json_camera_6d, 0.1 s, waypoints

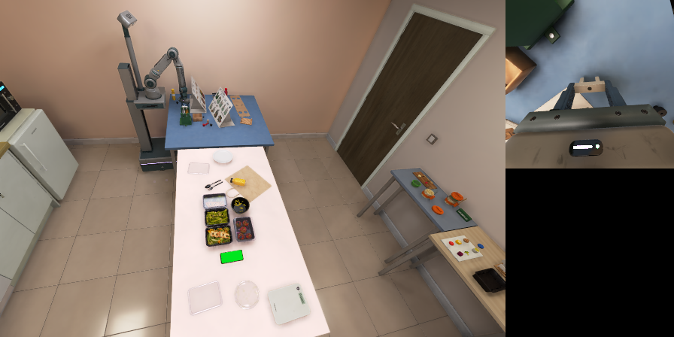R -781 -699 2436, -13 69 71, -93 -33 15, 56. Base. Camera 1430, 13 -68 -72
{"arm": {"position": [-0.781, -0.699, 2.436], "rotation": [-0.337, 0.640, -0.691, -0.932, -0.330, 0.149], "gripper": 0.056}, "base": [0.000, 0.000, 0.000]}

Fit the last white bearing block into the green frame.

{"arm": {"position": [-0.781, -0.711, 2.418], "rotation": [-0.330, 0.648, -0.687, -0.934, -0.327, 0.141], "gripper": 0.046}, "base": [0.000, 0.000, 0.000]}
